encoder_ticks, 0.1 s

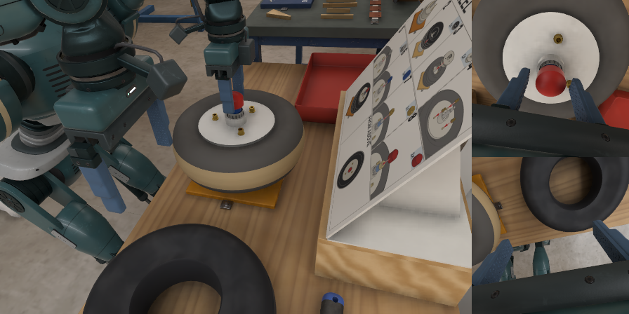R joints 139 48 -124 91 -60 96 -146, 457 -297 266, 1 -1 -100, 0 -100 1, 110. L joints 120 6 -110 75 -57 84 -118, 478 -13 195, 0 -1 -100, 0 100 -1, 55. Torso joints 259. Base. Camera 685 -541 529, -29 70 -65, 95 30 -10
3634,2599,641,3080,1366,3139,390,110,3414,2118,798,2902,1404,2999,703,55,259,0,0,2048

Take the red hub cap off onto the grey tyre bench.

3634,2598,641,3080,1366,3139,390,110,3413,2119,798,2902,1403,2999,703,15,259,0,0,2048
